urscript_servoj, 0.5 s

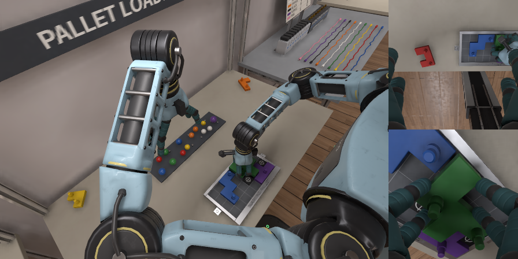R joints 63 21 -94 105 -118 85 -49, 348 -16 906, -1 -2 -100, 72 -70 1, 44, tips 19 -30 130, 19 30 131, -19 30 131, -19 -31 131. L joints 101 46 -70 100 -77 115 -31, 442 196 1263, 0 0 -100, 0 -100 0, 112, tips 19 66 131, 19 -66 131, -19 -66 131, -19 66 131. Torso joints 812. Base. Camera 157 377 1651, 49 -42 -76, -72 -69 -8
servoj([1.0916, 0.3745, -1.6479, 1.8404, -2.0651, 1.4789, -0.8598]) # right
rq_move(154) # right
set_thumb([0.019, -0.030, 0.130]) # right
set_index([0.019, 0.030, 0.131]) # right
set_middle([-0.019, 0.030, 0.131]) # right
set_ring([-0.019, -0.031, 0.131]) # right
servoj([1.7545, 0.7994, -1.2205, 1.7531, -1.3396, 2.0145, -0.5424]) # left
rq_move(0) # left
set_thumb([0.019, 0.066, 0.131]) # left
set_index([0.019, -0.066, 0.131]) # left
set_middle([-0.019, -0.066, 0.131]) # left
set_ring([-0.019, 0.066, 0.131]) # left
set_torso([0.812])
set_base([0.000, 0.000, 0.0000])

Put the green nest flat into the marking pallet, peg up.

servoj([1.0804, 0.3723, -1.6599, 1.8262, -2.0784, 1.4623, -0.8669]) # right
rq_move(188) # right
set_thumb([0.018, -0.005, 0.123]) # right
set_index([0.021, -0.010, 0.113]) # right
set_middle([-0.017, -0.010, 0.113]) # right
set_ring([-0.017, 0.009, 0.113]) # right
